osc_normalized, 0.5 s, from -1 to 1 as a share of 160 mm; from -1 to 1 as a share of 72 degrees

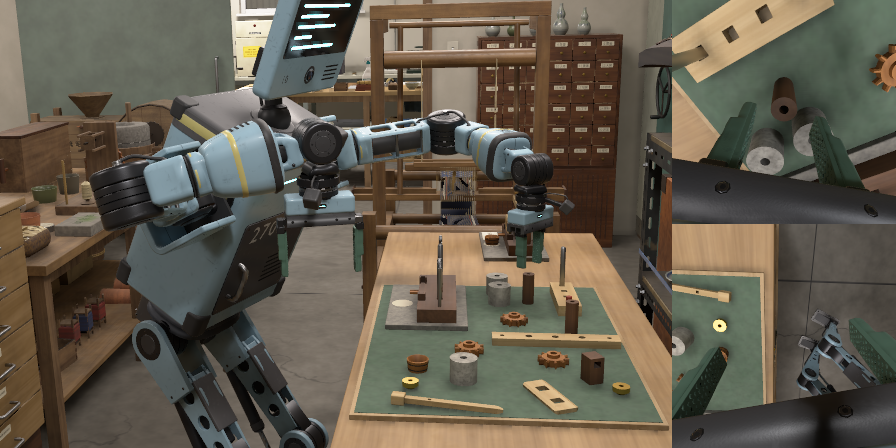R 431 -349 264, 0 1 -100, -79 -61 -1, 110. L 576 323 113, 0 -1 -100, -31 -95 1, 49. Base. Camera 1138 -1523 671, -49 84 -24, 87 49 -3

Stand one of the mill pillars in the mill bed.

[0.000, 0.000, 0.000, 0.000, 0.000, 0.000, -1.00, -0.003, 0.000, -0.148, 0.007, -0.002, 0.000, 0.11, 0.000, 0.000, 0.000]
